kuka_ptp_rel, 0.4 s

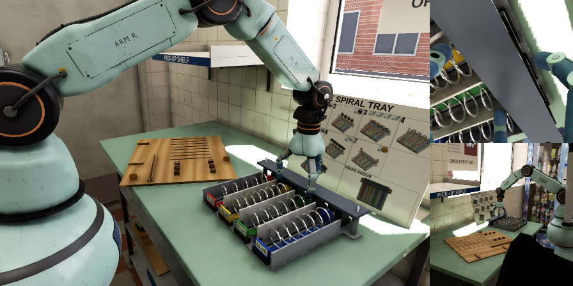R joints 9 53 74 1 48 53, 603 -94 77, 1 0 -100, 47 -88 1, 101, tips 0 -67 145, 41 24 149, -54 29 147. Torso joints 313. Base. Camera 15 -530 451, 51 78 -35, 83 -55 0

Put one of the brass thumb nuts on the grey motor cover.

GRIP(95.0)
SET_thumb({thumb_x 0.0, thumb_y 9.7, thumb_z 2.2})
SET_index({index_x -4.9, index_y -2.7, index_z -1.0})
SET_middle({middle_x 8.5, middle_y -2.1, middle_z 0.1})
